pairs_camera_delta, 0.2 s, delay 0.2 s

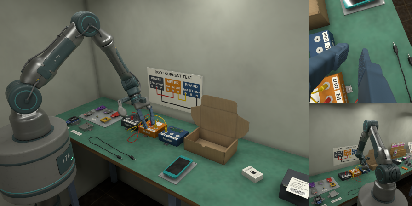R -39 123 1306, 37 93 -7, -91 35 -21, 25. Base. Camera 1606, -6 -92 -39

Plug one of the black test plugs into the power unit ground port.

position x=-69 y=+73 z=-43 rotation rx=-24.0 ry=-22.3 rz=-10.0 | base forward=+0 left=+0 turn_left=+0.0
